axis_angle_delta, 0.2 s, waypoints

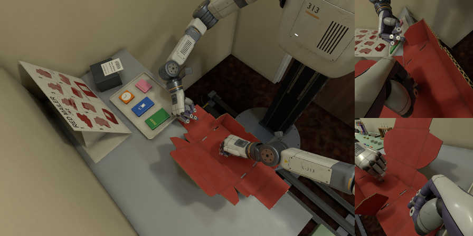R 446 -187 863, -29 63 -72, 89 46 4, 0, tips 21 44 81, 18 47 124, 6 43 74, -10 40 66, -22 39 60. L 454 0 836, 25 -13 -96, -5 99 -14, 0, tips 21 -44 81, 17 -48 124, 6 -43 75, -10 -40 67, -22 -39 60. Base. Camera 760 143 1725, -27 -39 -88, -74 67 -8

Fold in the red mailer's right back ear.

right position: 4.4 -1.1 -0.6; rotation: 0.48 0.86 -0.18 2.7; thumb: 0.0 0.0 0.0; index: 0.0 0.1 0.1; middle: 0.0 0.0 0.0; ring: 0.0 0.0 0.0; little: 0.0 0.0 0.1
left position: -0.1 -0.1 -1.3; rotation: 0.78 0.62 0.13 0.7; thumb: 0.0 0.0 0.0; index: -0.2 -1.6 0.3; middle: 0.0 0.0 0.0; ring: 0.0 0.0 0.0; little: 0.0 0.0 0.0
base: 0.0 0.0 0.0
